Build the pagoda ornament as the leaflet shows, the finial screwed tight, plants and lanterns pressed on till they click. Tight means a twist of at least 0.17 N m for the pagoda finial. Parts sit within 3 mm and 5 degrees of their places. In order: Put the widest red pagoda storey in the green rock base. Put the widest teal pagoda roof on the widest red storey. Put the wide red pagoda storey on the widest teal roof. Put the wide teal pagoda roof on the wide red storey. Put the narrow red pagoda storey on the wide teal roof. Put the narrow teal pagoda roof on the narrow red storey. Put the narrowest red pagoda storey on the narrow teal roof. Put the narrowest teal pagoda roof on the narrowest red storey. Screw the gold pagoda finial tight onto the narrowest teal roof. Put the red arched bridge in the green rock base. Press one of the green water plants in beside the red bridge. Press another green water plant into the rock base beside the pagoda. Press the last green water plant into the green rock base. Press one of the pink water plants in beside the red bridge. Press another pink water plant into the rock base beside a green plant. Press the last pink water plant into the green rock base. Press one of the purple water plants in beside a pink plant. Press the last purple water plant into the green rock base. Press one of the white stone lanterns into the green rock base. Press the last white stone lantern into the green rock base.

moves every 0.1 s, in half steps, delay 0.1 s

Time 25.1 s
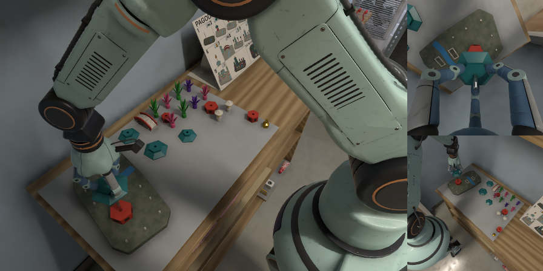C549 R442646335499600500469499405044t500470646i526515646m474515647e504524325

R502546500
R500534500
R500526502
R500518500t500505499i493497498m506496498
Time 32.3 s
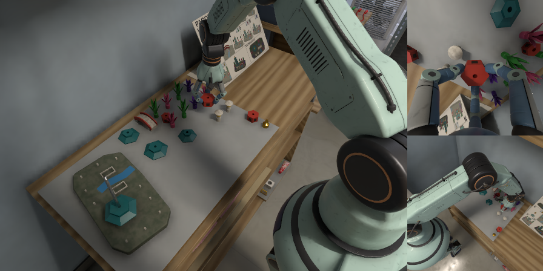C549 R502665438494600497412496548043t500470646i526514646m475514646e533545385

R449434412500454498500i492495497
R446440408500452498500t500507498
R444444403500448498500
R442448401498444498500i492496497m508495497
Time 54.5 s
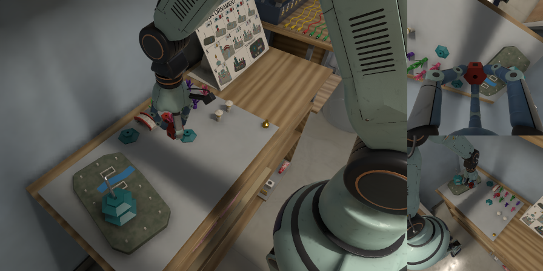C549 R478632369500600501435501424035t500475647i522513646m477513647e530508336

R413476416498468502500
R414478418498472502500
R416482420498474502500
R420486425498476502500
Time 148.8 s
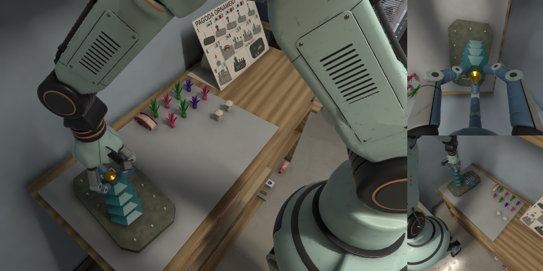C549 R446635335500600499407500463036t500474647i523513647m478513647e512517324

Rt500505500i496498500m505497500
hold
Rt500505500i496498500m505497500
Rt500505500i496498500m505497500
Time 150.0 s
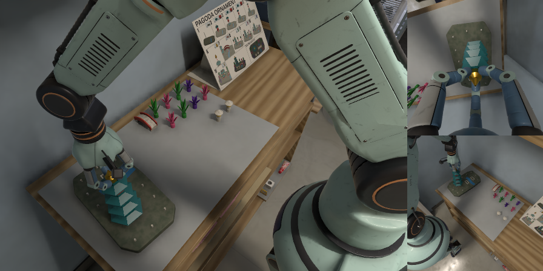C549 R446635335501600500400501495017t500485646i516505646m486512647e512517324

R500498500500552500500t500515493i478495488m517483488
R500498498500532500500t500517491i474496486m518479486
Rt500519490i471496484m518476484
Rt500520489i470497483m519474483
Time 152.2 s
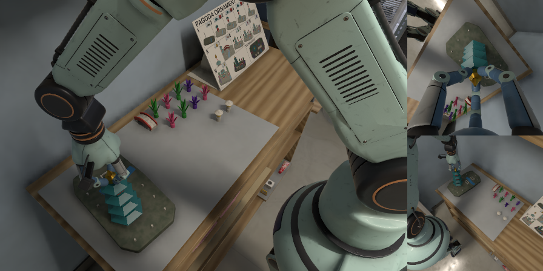C549 R446635334501600500409501542017t500485646i514505646m484511647e512517324

Rt501520488m522471479
Rt501520488
Rt501510495i484500493m514485491
Rt500500501i500499500m501500500
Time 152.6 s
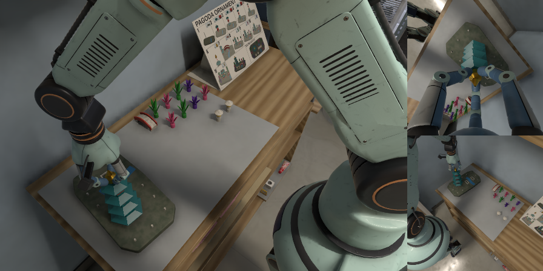C549 R446635334501600500410501543017t500485646i514506646m484511647e512517324

Rt500498500i502501500m498501500
Rt500496500i503503500m496501500
Rt500492499i506506499m492502499
Rt500491499i506507499m493501499
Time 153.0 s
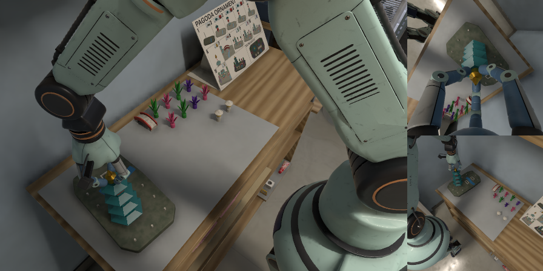C549 R446634334501600500410501544024t500481646i518507646m482513647e512516324

Rt500494500i504505500m497500499
Rm500499500
R500488500i500501501
R500466500
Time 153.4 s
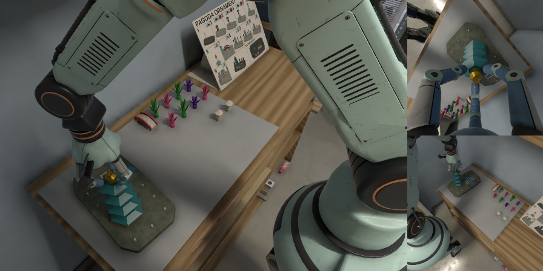C549 R446634334501600500410501544036t500474646i523513646m477514647e512516324

R500454514500506500500
R502458540500518500500
R500468572502536502500t500488500i511506500m489506500
R501478601502554502500t500485500i513507500m487507500
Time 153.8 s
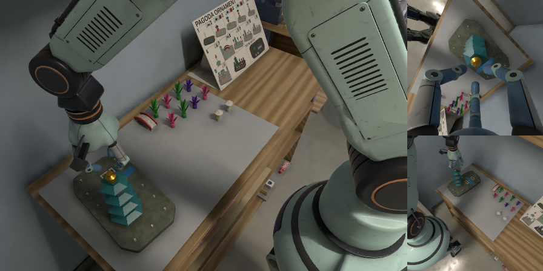C549 R446625340500600500415500553037t500473646i523513647m477514647e516514325

R501488619502568502500t500488500
R500500625504578502500
R500508625504584502500
R501514621504586504500
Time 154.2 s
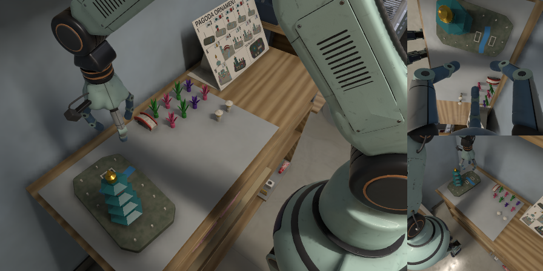C549 R446623366500600502455498589065t500459646i535520647m465520647e516516334

R499520619505586507500
R499526617505586507500
R499536617503582506500
R499546619503578506500
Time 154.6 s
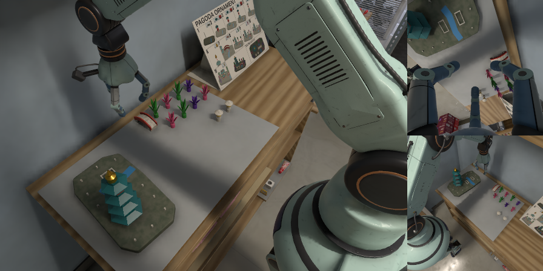C549 R447629396498600505526495596065t500459646i535520647m465520647e512527350

R499558619503568506500
R498570608502550504500
R498586596502530504500
R497600580504512502500
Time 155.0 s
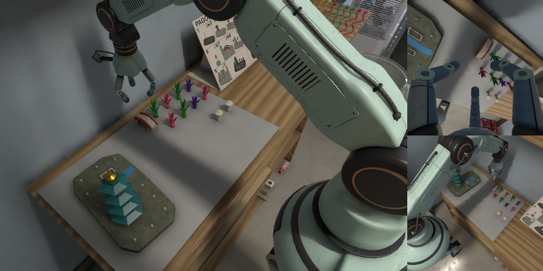C549 R447642418498600506560496580065t500459646i535520647m465520647e509540361

R498602556
R499598532
R496578514502498502500
R498552504
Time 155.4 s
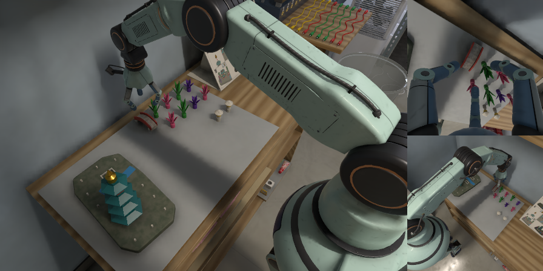C549 R446665429498600507563496578065t500459646i535520647m465520647e505562372

R498526500
R500512500
R500506498
hold
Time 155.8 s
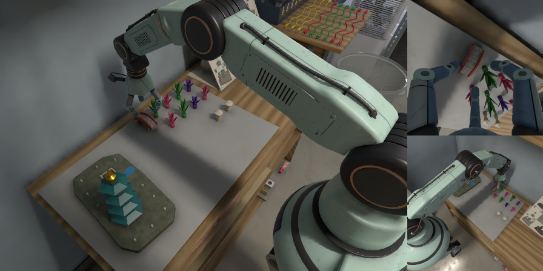C549 R446668429497600508563496578065t500459646i535520647m465520647e504565372

hold
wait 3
R500502500
hold
hold
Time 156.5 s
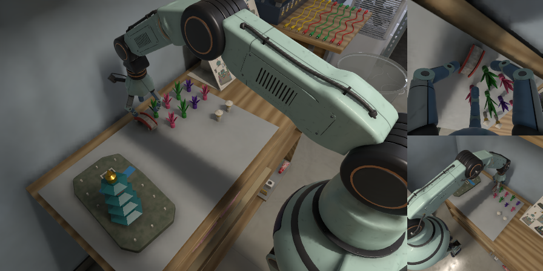C549 R446669429497600508562496578065t500459646i535520647m465520647e504565372

hold
R500510502
R500522500
R502536500
R500542500
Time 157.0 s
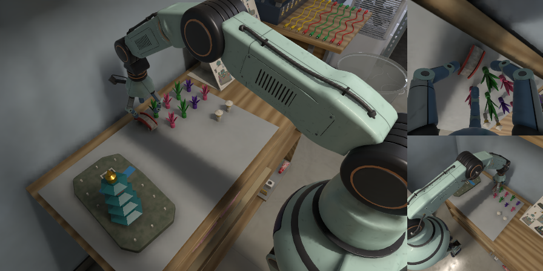C549 R446672429497600508562496578065t500459646i535520647m465520647e504568373

R500540500
R500530500
R502518500
R500510500
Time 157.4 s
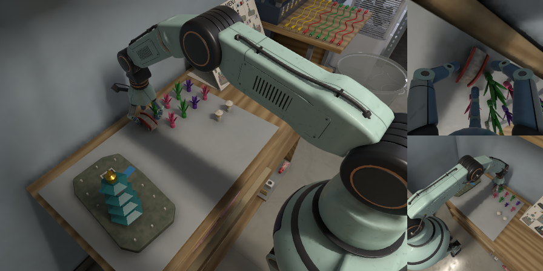C549 R446679429497600508562496578065t500459646i535520647m465520647e503572373

hold
hold
Rt500505500i495498500m504497500
hold
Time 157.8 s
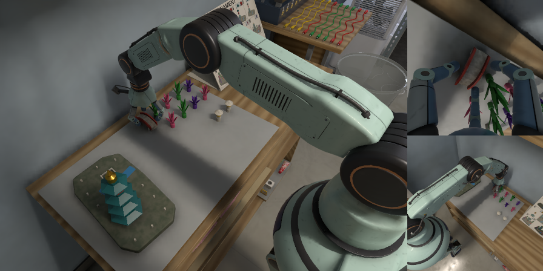C549 R446680429497600508562496578065t500459646i535520647m465520647e503573373

Rt500505500i495498500m505497500
Rt500505500i496497500m505498500
Rt500505500i496497500m505498500
Rt500505500i496497500m505497500
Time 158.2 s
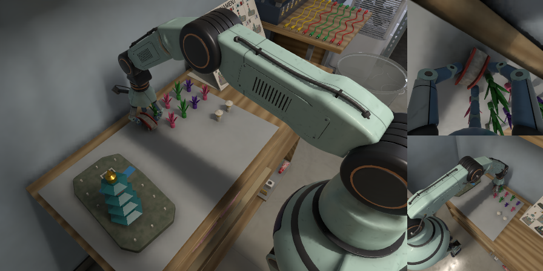C549 R446680429497600508562496578053t500465646i530518647m470517647e503573373

Rt500502500i495497500m505497500
Rt500499500i499500500m505497500
Rm505497500
Rm505496500
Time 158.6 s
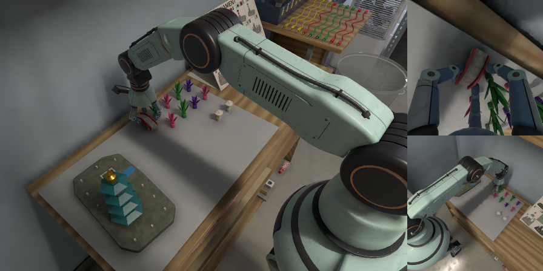C549 R446680429497600508562496578046t500467647i526516647m475515647e503573373

Rt500505499i495496498m504497498
Rt500511497i488493496m509494495
Rt500515495i483490493m513491493
R500496500t500515495i487491495m512490494
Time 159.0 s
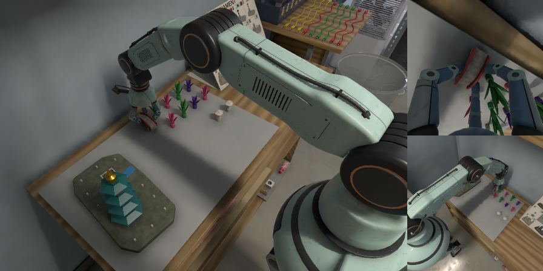C549 R446680429497600508562496578040t500468647i523514646m480514646e503573373

R498480496t500516494i493491496m509489495
R497462488t500516495i499491498m504489497
R492456461t500515495i500490498m502489497
R487462432500502498500m502488497
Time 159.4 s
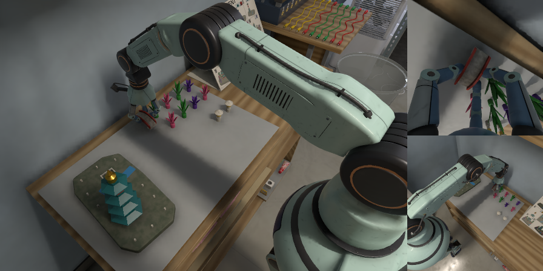C549 R446676428497600508562496578031t500468646i515513643m486512644e503569372

R480468405500504498500
R476474389498506500500i500489498m501488497
R473480378498506500500
R475486379i501489499m499488498
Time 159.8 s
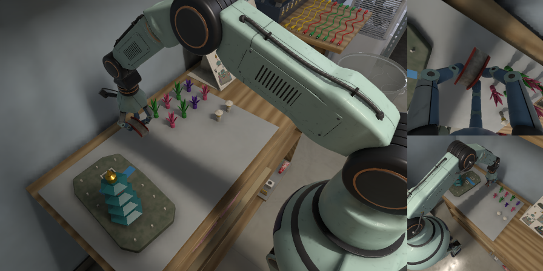C549 R442669408497600508565496576031t500467647i515512644m486512644e500555362

R475490379500504500500
R475494379500506500500
R478500385498506500500t500517494i503489498m499488498
R479506397498504500500
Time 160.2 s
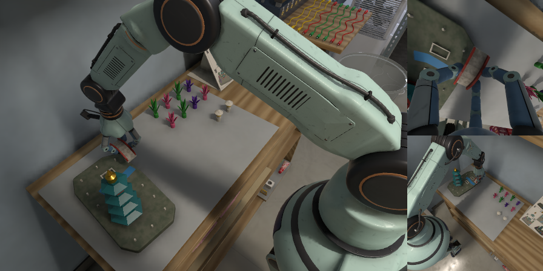C549 R437667381498600509567495574031t500467647i515511644m485511644e496546348

R484512422
R492518449t500517495i492494496m508493495
R495520475
R499520492
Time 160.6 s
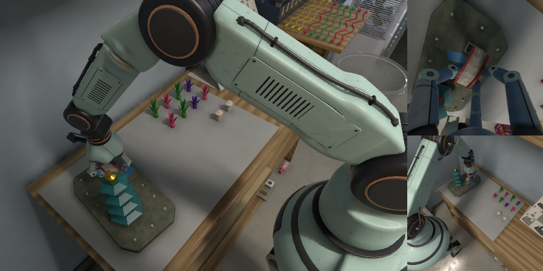C549 R433669363498600509569495573031t500466647i516511644m486511644e493545339

R500512500
R500506502
hold
hold
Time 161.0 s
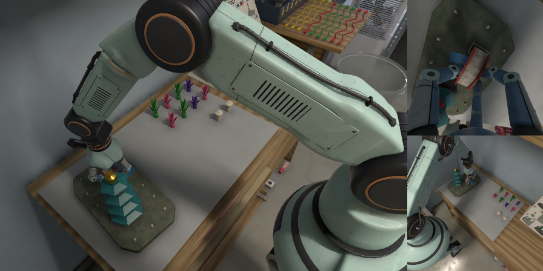C549 R433672363498600508569495573030t500468647i514512643m488512644e492547339

hold
R502502500496502504500
R502506500491502511500
R502508502493502513500
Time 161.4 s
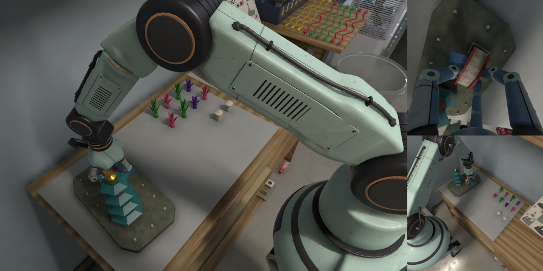C549 R433673362494600505569500572029t500468647i514512643m488512643e492547340

R502510502495502508500
R500510500
R500510500
R500508500
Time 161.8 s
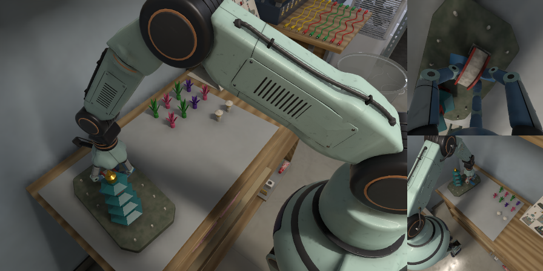C549 R433675363491600503570504571029t500468647i513512643m488512643e493547342

Ri495491496m505490496
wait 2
Rt500508498i498495498m503495498
Rt500501500i500500501m501500500
R500502500t500498500i502501500m498501500
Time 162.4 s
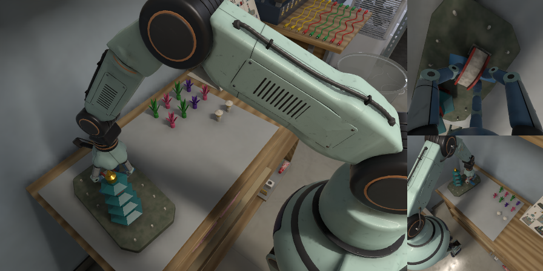C549 R433675363491600503570504571030t500467647i514513643m488513643e492547342

Rt500496500i504502500m496502500
Rt500490499i515506501m484507501
Rt500489499i520508502m478508502
Rt500496499i515505502m483505502
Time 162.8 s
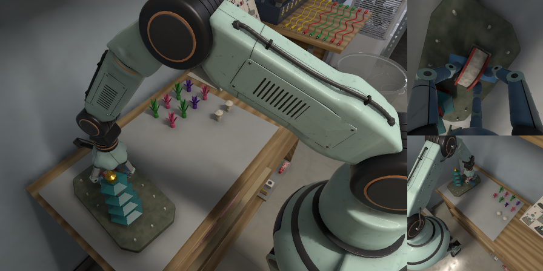C549 R433676363491600503570504571048t500460647i522517645m479517644e492548342

Rt500502500
R500486500i503500501m497500501
R500464500
R507450509502496500500
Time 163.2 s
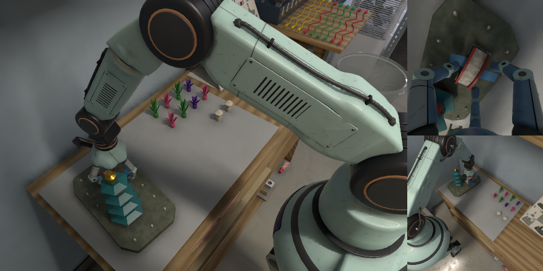C549 R433673363491600503570504571064t500459646i534520646m466521646e493547342

R519452528502492498500
R533458552502488496500t500512500i491494500m509494500
R546464575504482496500t500503499i496497499m504497499
R558470593507476495500t500503500i497498500m503498500
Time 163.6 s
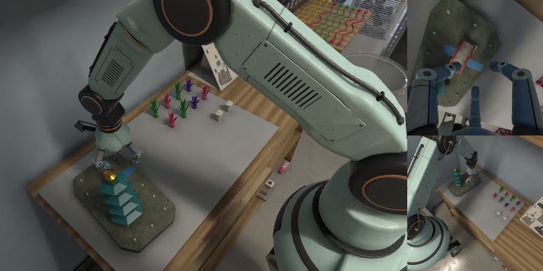C549 R438663371492600504564502577054t500465647i531518647m469518646e498539343

R564476599507470493500t500504500i496498500m504498500
R563482601507468493500t500504501m503498501
R563486601509466493500t500504500m504498500
R567490604509464491500t500504499i495497499m505497499
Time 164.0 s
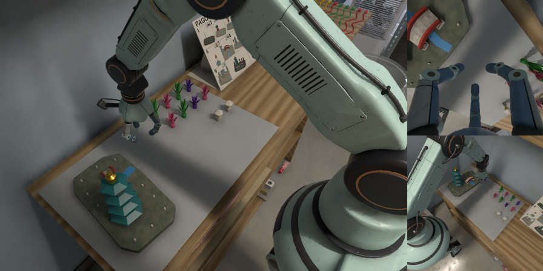C549 R452658393495600508545496589046t500469647i526515646m473516647e506535353

R567492604509466491500t500509497i489494496m511494496
R565496604507468491500t500503499i497498499m503498499
R563498601507470491500t500498501i503502501m497502501
R560502597507474493500
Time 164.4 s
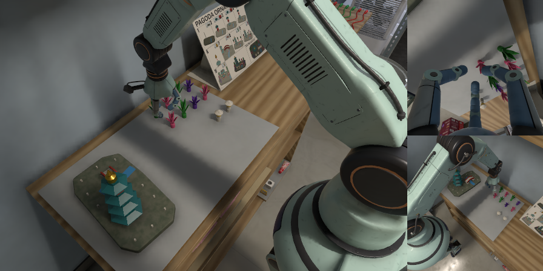C549 R467657416498599512520489597032t500475645i520511644m480512645e514536363

R556506591505478494500
R547512571505484494500i502501501
R529516547504490496500
R515516526
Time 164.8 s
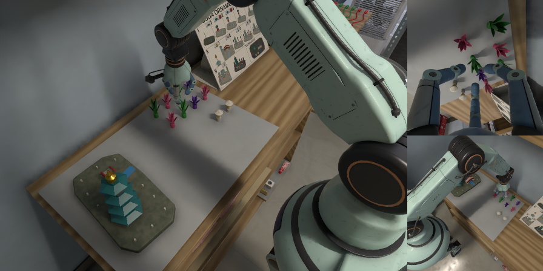C549 R479659434500599515504485599042t500471646i525514646m475515646e519540372

R507514511
R502510502500500500500
R500508500
hold
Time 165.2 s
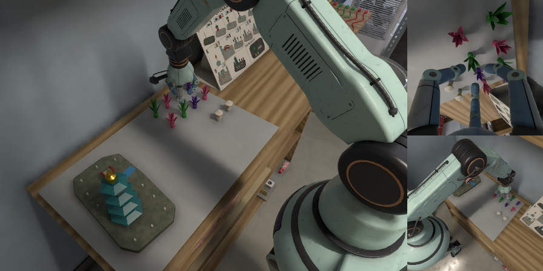C549 R480661436500599515503485599042t500471646i525515647m475515646e520543374

hold
hold
R500514498
R500530496500500498500
R500546498
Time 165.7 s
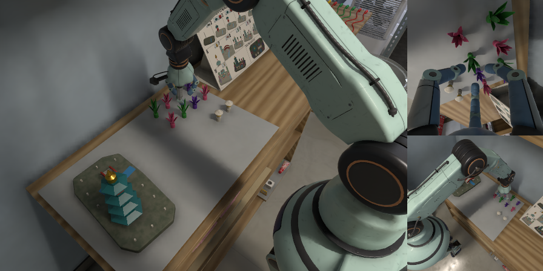C549 R480663436500599515503485599042t500471646i525515647m475515646e520544375

R502556500
R502562500
R500562500t500504500i495497500m503498500
R500554500
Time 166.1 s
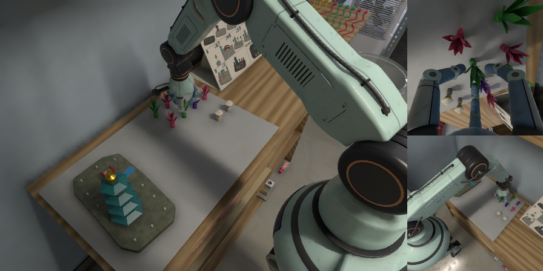C549 R480674436502599515503485599042t500471646i525515647m475515646e517551378

R500538500t500504500i495497500m503498500
R500524500t500504501m503498501
R500514498t500500501m500500501
Rt500504498i494496497m505497498
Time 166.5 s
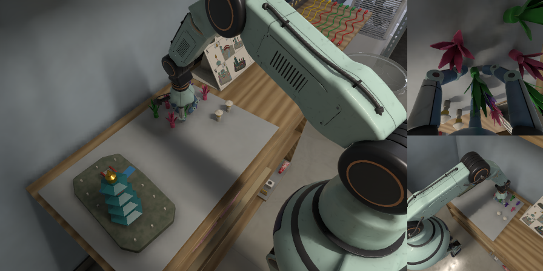C549 R480684436501599515503485599031t500477647i520511647m479512647e515558380

Rt500501500i499500500m502499500
Rt500501500
Rt500503501i498499501m503498501
Rt500505500m504497500
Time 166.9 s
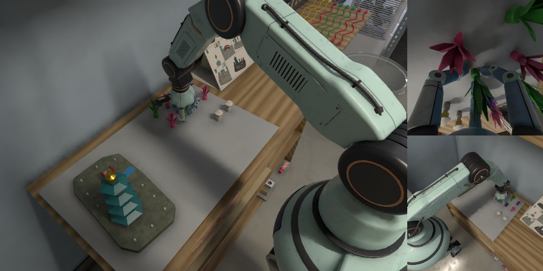C549 R480684436501599515503485599027t500478647i518511646m481511647e515558380

Rt500505500i496497500m505497500
Rt500505500i496497500m505497500
Rt500505500i496498500m505497500
Rt500505500i495498500m505497500
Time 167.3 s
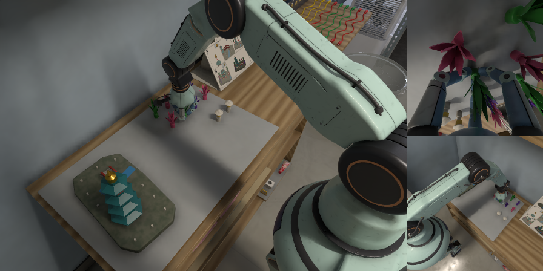C549 R480684436501599515503485599015t500485647i514508647m486508647e515558380

Rt500503498i496498497m505498497
Rt500507496i490494494m511494494
Rt500512493i484491490m516491489
Rt500513493i484491490m516491489
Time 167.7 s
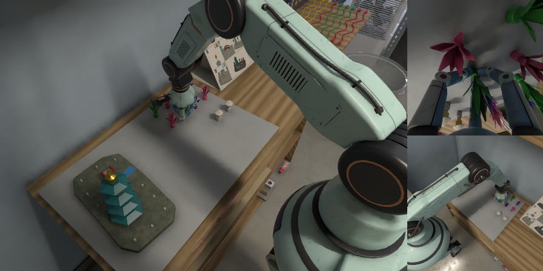C549 R480684436501599515503485599013t500486646i513507646m487507647e515558380

Rm516491490
Rt500512494
hold
hold
R500476500
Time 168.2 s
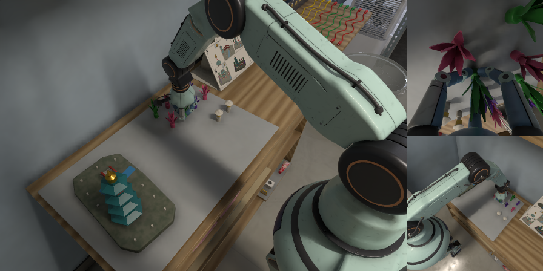C549 R480684436501599515503485599012t500486646i512507646m488507646e515558380

R498450500500498500500
R491426491500494500500
R478416480500488500500
R458414459498482500500
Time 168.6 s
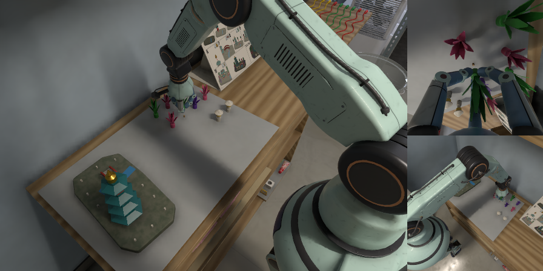C549 R479672434501599515500485599012t500486646i512507646m488507646e517551377

R442422441498478498500
R431436430498476498500
R422452423496474500500
R418464421496470500500
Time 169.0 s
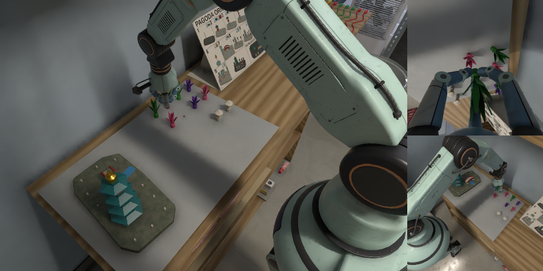C549 R465656421499599514482486597012t500486646i512507646m488507646e515539367

R417472416498468500500
R415480414498468500500
R413486412498466500500
R415496412498466500500
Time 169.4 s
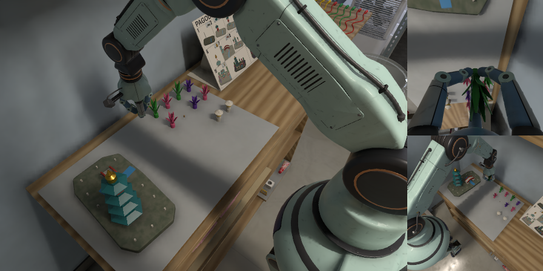C549 R447651403496599512459487590012t500486646i512507646m488507646e508536356

R415502414498466502500
R415510414498468502500
R417516416500470502500
R417526416500470502500
